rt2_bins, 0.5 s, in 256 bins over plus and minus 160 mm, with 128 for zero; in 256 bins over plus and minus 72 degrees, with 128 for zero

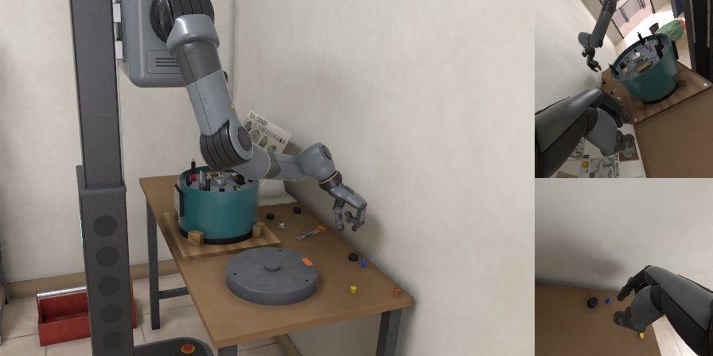R 516 -246 120, 0 1 -100, 86 -52 -1, 9, tips 17 29 124, 25 64 125, 6 44 75, -13 40 66. L 331 330 203, 0 0 -100, -17 99 0, 22, tips 17 -28 123, 25 -66 124, 6 -66 124, -13 -41 67. Base. Camera -178 -1300 682, 37 87 -33, 93 -37 5

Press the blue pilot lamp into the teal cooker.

0 153 108 100 128 128 95 231 128 128 128 128 128 128 128 128 128 128 128 128 128 128 128 128 128 128 196 128 128 128 128 128 128 128 128 128 128 128 128 128 128 128
